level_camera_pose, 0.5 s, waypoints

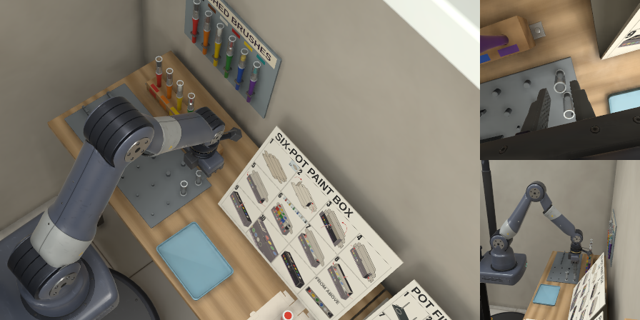R 58 1422 679, 0 100 0, 64 0 -77, 30. Base. Camera 1509, 10 89 45, 99 -11 0
R515855420500600500564500423030 B500500500

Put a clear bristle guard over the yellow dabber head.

R514864420500600501563501423030
